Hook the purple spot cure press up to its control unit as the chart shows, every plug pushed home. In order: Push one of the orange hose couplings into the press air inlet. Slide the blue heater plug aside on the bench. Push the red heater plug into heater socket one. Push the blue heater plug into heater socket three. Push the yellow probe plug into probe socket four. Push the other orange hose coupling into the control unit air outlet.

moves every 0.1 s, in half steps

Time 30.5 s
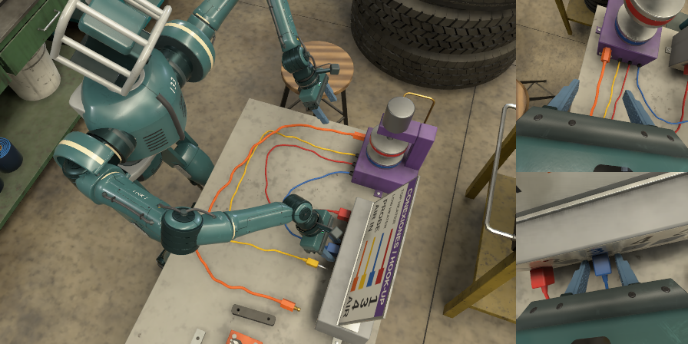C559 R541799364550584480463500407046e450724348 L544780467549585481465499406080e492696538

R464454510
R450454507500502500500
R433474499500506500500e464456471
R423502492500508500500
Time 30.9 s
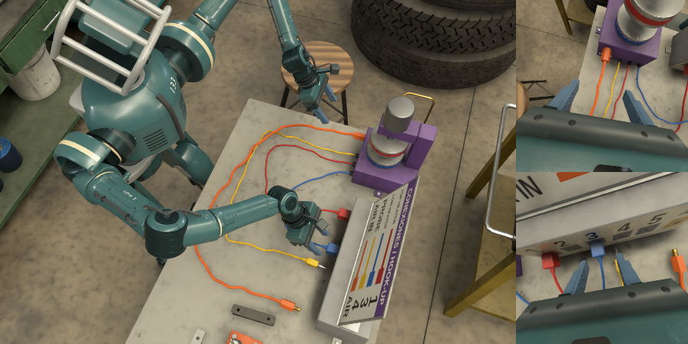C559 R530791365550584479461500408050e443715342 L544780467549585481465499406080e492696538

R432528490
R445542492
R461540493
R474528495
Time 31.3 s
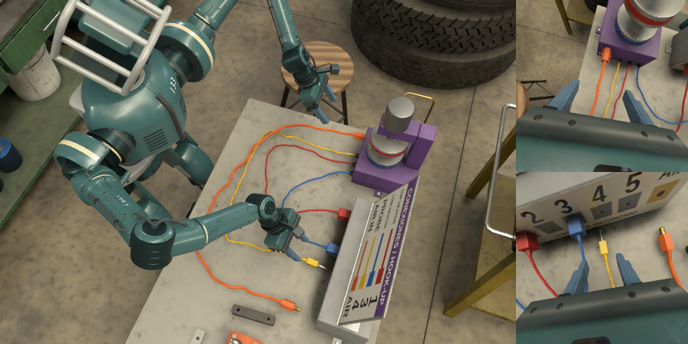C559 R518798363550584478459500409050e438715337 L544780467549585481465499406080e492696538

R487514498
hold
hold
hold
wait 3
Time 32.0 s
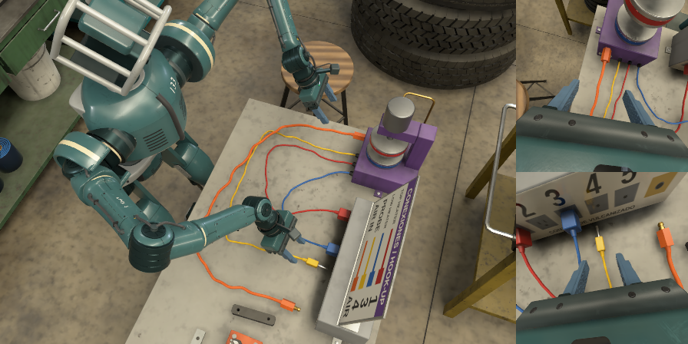C559 R516800363549584478459500409050e437716336 L544780467549585481465499406080e492696538

R516512494500500500485
R531526487
R541536482
R543540483e521550509
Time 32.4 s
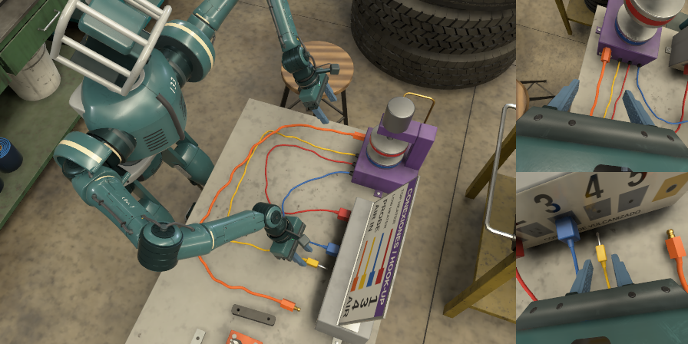C559 R524806360549584478459500409035e441720338 L544780467549585481465499406080e492696538

R533536486e514550504
R521530490500500500465
R511516495
R504506498
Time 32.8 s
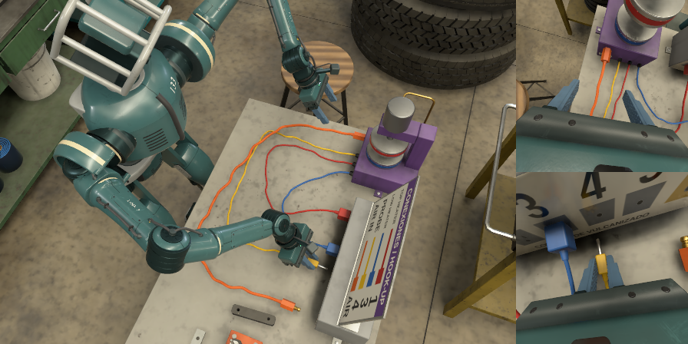C559 R528811358549584478459500409018e443728339 L544780467549585481465499406080e492696538

hold
hold
R497486498500498500500
R492470497500496500500
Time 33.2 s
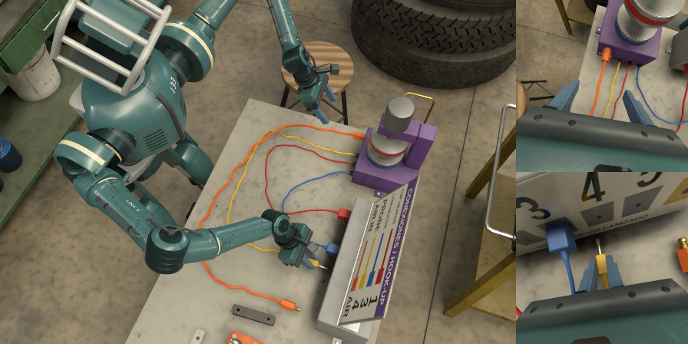C559 R527809358549584479460500408017e443727339 L544780467549585481465499406080e492696538

R492454494500494500500
R491452492500492500500
R493462486
R497476483
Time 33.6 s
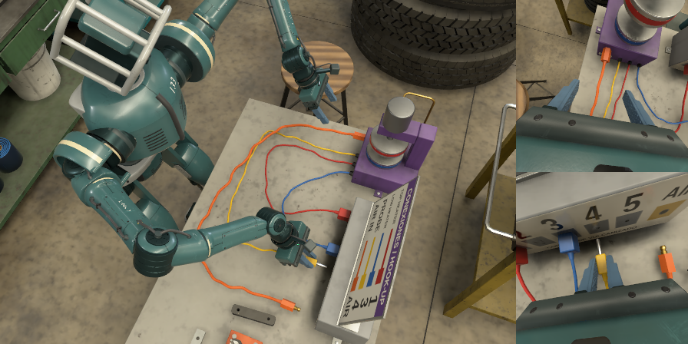C559 R525800355550584481464500407017e438721335 L544780467549585481465499406080e492696538

R499490490
hold
R500500500
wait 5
R512500496
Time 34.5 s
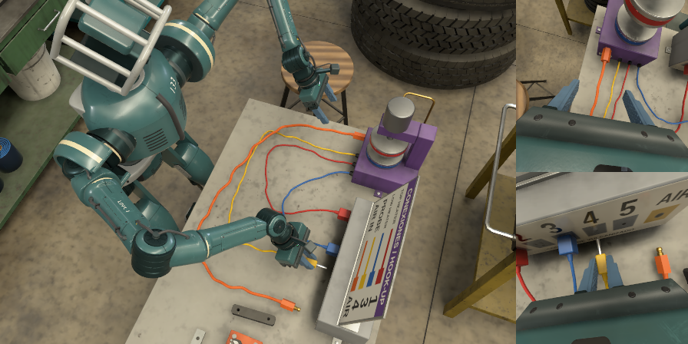C559 R525799355550584481464500407017e437721335 L544780467549585481465499406080e492696538

R523498491
R523498491
R519500493
R520500492
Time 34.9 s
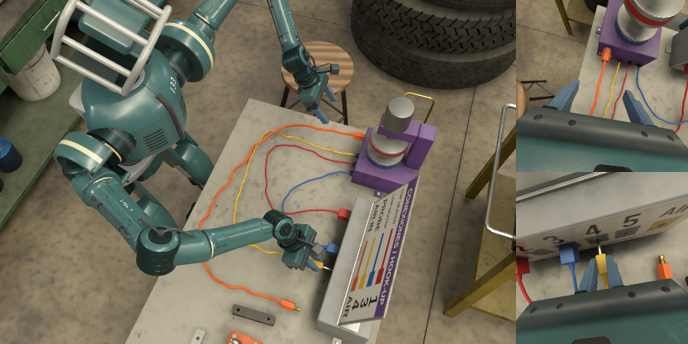C559 R530799353550584481464500407017e440722337 L544780467549585481465499406080e492696538

R524498489
R526498491
R529500488
R528500487
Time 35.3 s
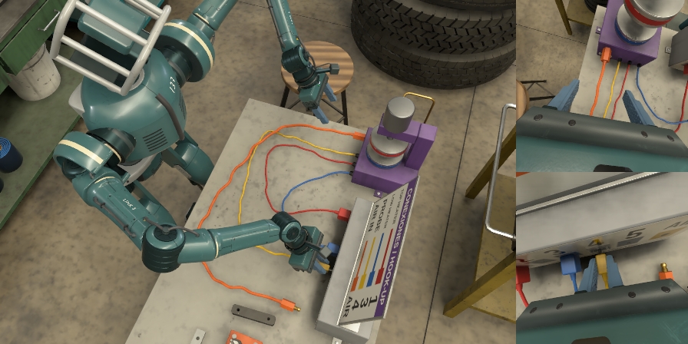C559 R534799351549585481464500407017e442724339 L544780467549585481465499406080e492696538

R531500487
R523500491
hold
hold
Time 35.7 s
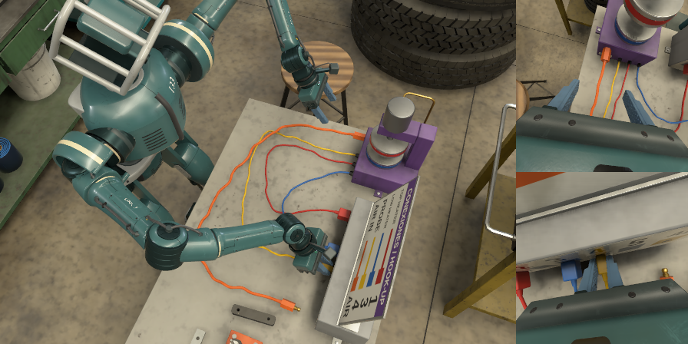C559 R536799351549585481464500407017e443725340 L544780467549585481465499406080e492696538

hold
R505500496
R497500501499500497500
R496498502
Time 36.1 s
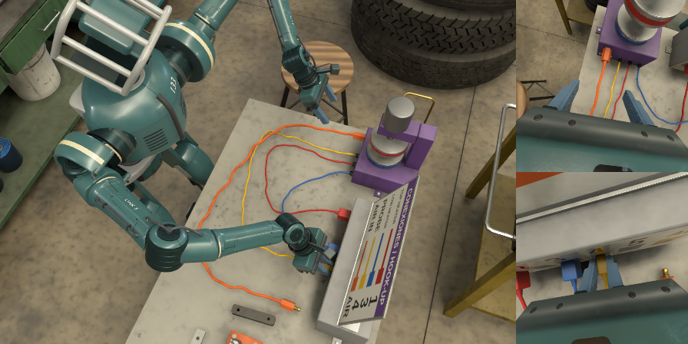C559 R536799351550584481464500407017e443725339 L544780467549585481465499406080e493696538

hold
hold
R499498502500500500520
R500498500
hold
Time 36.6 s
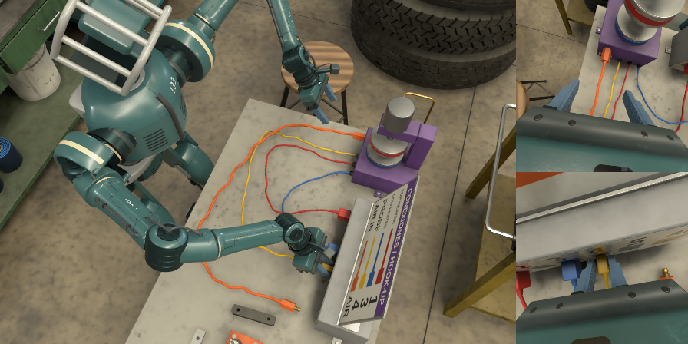C559 R536799351550584481464500407028e443725339 L544780467549585481465499406080e492696538

R501500498
hold
hold
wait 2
R489482505
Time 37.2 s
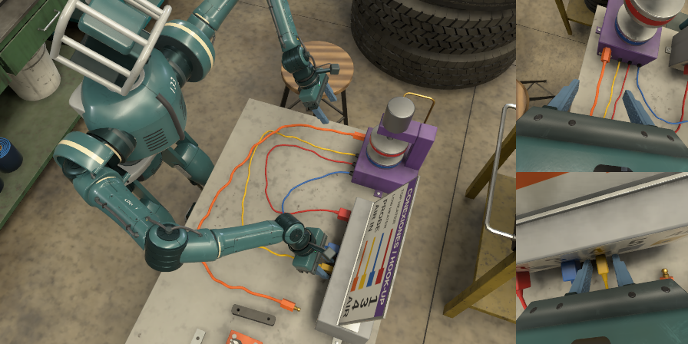C559 R536799350550584481464500407037e443725339 L544780467549585481465499406080e492696538

R477464506500500500513
R455456496500502500500
R436462484e447456464
R423476468500504500500
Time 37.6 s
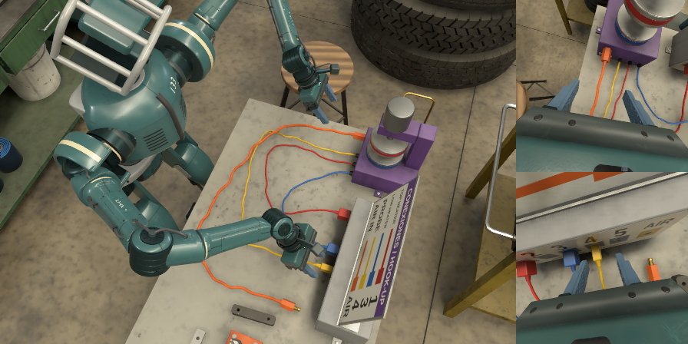C559 R527791350550584480463500407050e435717334 L544780467549585481465499406080e492696538

R418494457499506502500
R417508452499506502500
R419516453502504501500e422510455
R425530457502504501500e427530458
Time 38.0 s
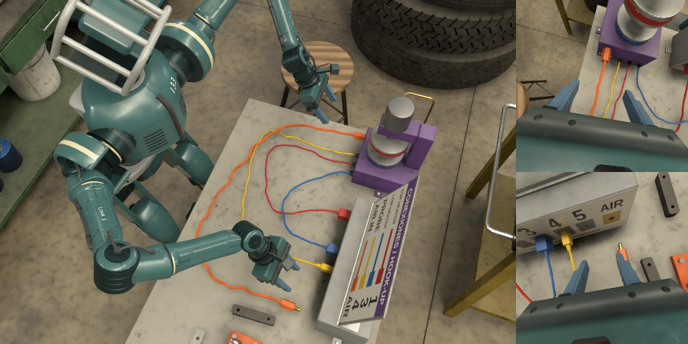C559 R509792340549584478459500409050e419716324 L544780467549585480465499406080e492696538

R438540463e443536469
R455540474e462524482
R472530484
R487516491
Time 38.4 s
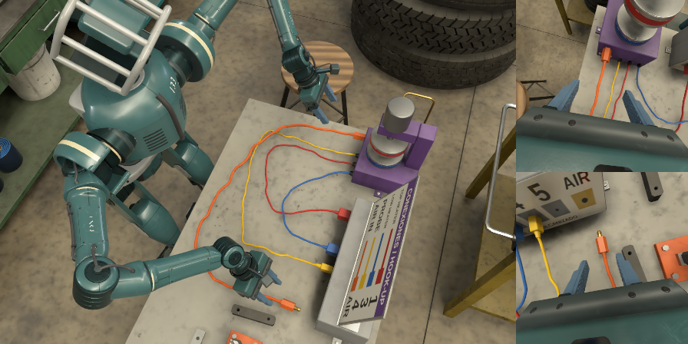C559 R499799334549585478458500409050e409721319 L544780467549585481465499406080e493696538

hold
hold
hold
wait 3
R515512496500498500493
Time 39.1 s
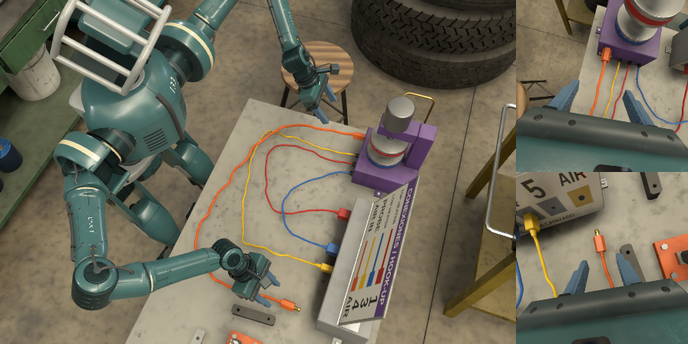C559 R498800334548585478458500409050e409721319 L544780467549585481465499406080e493696538

R532524488
R543536483500498500500
R544538481
R533536486
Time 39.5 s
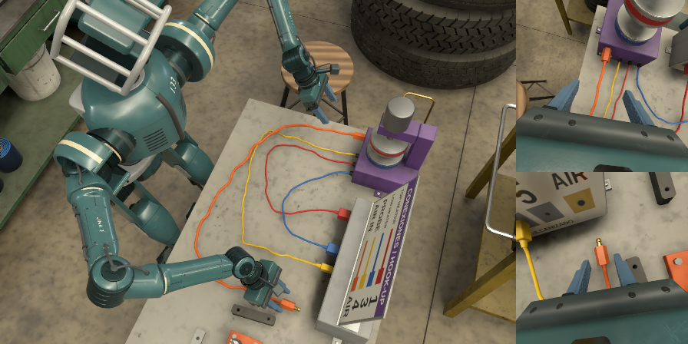C559 R507807330549585479460500409043e417725321 L544780467549585481465499406080e493696538

R523530491500498500460
R512518496498498499460
R504506498498500499466
R500502500
